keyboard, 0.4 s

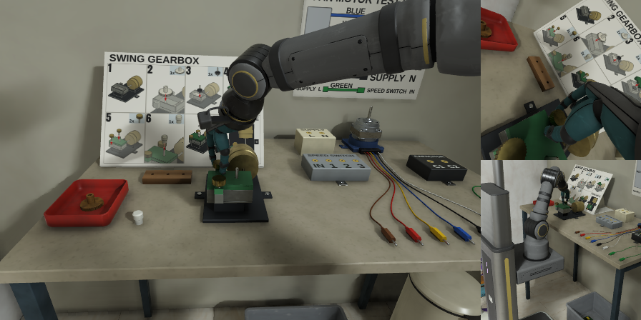R -34 243 495, 1 100 -1, -46 2 89, 17, tips 13 19 104, 14 60 106, 6 38 53. Base. Camera 1179, 2 42 91, 100 -4 0

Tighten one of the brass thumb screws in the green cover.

> a1 r1 q48
